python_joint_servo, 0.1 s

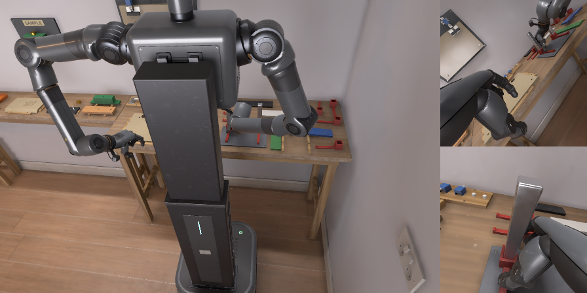R joints -6 29 -55 91 -27 -37 104, 403 -68 831, 5 42 -91, 96 -28 -7, 41, tips 17 5 123, 27 81 125, 6 44 70, -13 42 62. L joints 14 89 -123 110 -99 -69 149, 102 304 943, 30 -7 -95, -86 41 -30, 32, tips 17 -13 123, 26 -79 125, 6 -44 75, -13 -40 67. Torso joints 871. Base. Camera -735 -212 1772, 72 13 -68, 11 -99 -7
right.servo_j([-0.109, 0.512, -0.957, 1.587, -0.475, -0.641, 1.820])
right.gripper.move(0.041)
right.move_thumb(0.017, 0.005, 0.123)
right.move_index(0.027, 0.081, 0.125)
right.move_middle(0.006, 0.044, 0.070)
right.move_ring(-0.013, 0.042, 0.062)
left.servo_j([0.236, 1.561, -2.139, 1.913, -1.724, -1.210, 2.605])
left.gripper.move(0.032)
left.move_thumb(0.017, -0.013, 0.123)
left.move_index(0.026, -0.079, 0.125)
left.move_middle(0.006, -0.044, 0.075)
left.move_ring(-0.013, -0.040, 0.067)
torso.move(0.871)
base.move(0.000, 0.000, 0.000)

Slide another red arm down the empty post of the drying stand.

right.servo_j([-0.118, 0.534, -0.954, 1.626, -0.462, -0.655, 1.808])
right.gripper.move(0.061)
right.move_thumb(0.017, -0.007, 0.123)
right.move_index(0.028, 0.094, 0.125)
right.move_middle(0.006, 0.043, 0.075)
right.move_ring(-0.013, 0.041, 0.065)
left.servo_j([0.235, 1.561, -2.139, 1.913, -1.724, -1.211, 2.604])
left.move_thumb(0.017, -0.013, 0.124)
left.move_index(0.027, -0.080, 0.125)
left.move_ring(-0.013, -0.040, 0.066)
